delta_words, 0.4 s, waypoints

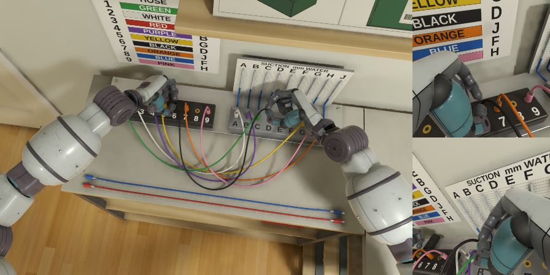R 172 953 438, -82 56 12, 15 0 99, 0, tips 24 48 134, 28 65 136, 9 56 78. L -110 1020 492, 46 88 -7, -15 0 -99, 1, tips 24 -42 133, 27 -75 135, 9 -53 89. Base. Camera 1094, -1 94 35, 100 1 0

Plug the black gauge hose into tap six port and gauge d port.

R down 1 tipaway 0t502511494i502490494m500500500 L left 2 up 3 away 1 open 3t500502499i500499499m499497509 B500500500
